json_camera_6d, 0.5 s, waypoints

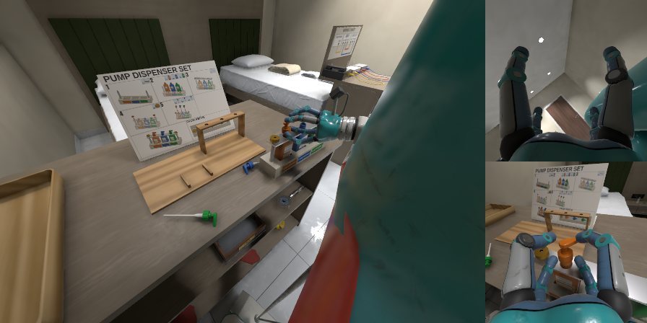R 143 -110 480, -85 -19 49, 45 20 87, 44, tips 0 -29 123, 29 0 123, 0 29 123, -29 0 123. L -185 -163 -240, 81 -35 -47, -3 78 -62, 126, tips 0 73 123, 73 0 123, 0 -73 123, -73 0 123. Base. Head -52 41. Camera 1178, 0 -75 -66
{"right": {"position": [0.143, -0.110, 0.480], "rotation": [0.262, -0.961, 0.085, 0.453, 0.200, 0.869], "gripper": 0.044, "thumb": [0.000, -0.029, 0.123], "index": [0.029, 0.000, 0.123], "middle": [0.000, 0.029, 0.123], "ring": [-0.029, 0.000, 0.123]}, "left": {"position": [-0.185, -0.163, -0.240], "rotation": [-0.580, -0.520, -0.627, -0.026, 0.781, -0.623], "gripper": 0.126, "thumb": [0.000, 0.073, 0.123], "index": [0.073, 0.000, 0.123], "middle": [0.000, -0.073, 0.123], "ring": [-0.073, 0.000, 0.123]}, "base": [0.000, 0.000, 0.000], "head": [-0.902, 0.722]}

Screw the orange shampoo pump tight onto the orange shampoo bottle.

{"right": {"position": [0.165, -0.120, 0.454], "rotation": [-0.085, -0.976, -0.200, 0.573, -0.213, 0.792], "gripper": 0.045, "thumb": [0.000, -0.029, 0.123], "index": [0.029, 0.000, 0.123], "middle": [0.000, 0.030, 0.123], "ring": [-0.029, 0.000, 0.123]}, "left": {"position": [-0.185, -0.163, -0.240], "rotation": [-0.580, -0.520, -0.627, -0.026, 0.781, -0.624], "gripper": 0.126, "thumb": [0.000, 0.073, 0.123], "index": [0.073, 0.000, 0.123], "middle": [0.000, -0.073, 0.123], "ring": [-0.073, 0.000, 0.123]}, "base": [0.000, 0.000, 0.000], "head": [-0.900, 0.721]}
